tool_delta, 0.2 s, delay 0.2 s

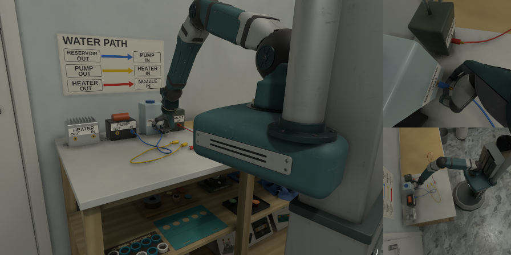R -164 311 1121, -76 62 19, 63 65 43, 2, tips 17 34 106, 18 58 108, 6 45 62. Base. Camera 338, 0 25 97, 100 -2 0

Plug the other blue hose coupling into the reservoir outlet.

R511496508500500499498t505519489i504480486m500500500 B500500500
